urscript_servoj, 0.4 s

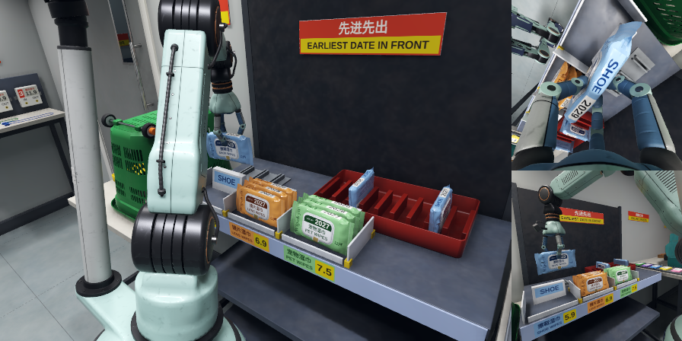R joints -39 15 87 -8 69 32, 389 302 204, 0 -1 -100, 99 16 0, 23, tips 0 -22 147, 16 11 146, -15 10 146. Torso joints 173. Base. Camera -287 -429 556, 66 62 -43, 65 -75 -8
servoj([-0.6820, 0.2691, 1.5184, -0.1361, 1.2121, 0.5566])
rq_move(214)
set_thumb([0.000, -0.022, 0.147])
set_index([0.016, 0.011, 0.146])
set_middle([-0.015, 0.010, 0.146])
set_torso([0.173])
set_base([0.000, 0.000, 0.0000])

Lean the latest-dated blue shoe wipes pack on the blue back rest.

servoj([-0.7475, 0.3585, 1.5678, -0.1496, 1.0731, 0.7794])
rq_move(217)
set_thumb([0.000, -0.020, 0.146])
set_index([0.015, 0.009, 0.146])
set_middle([-0.015, 0.008, 0.146])
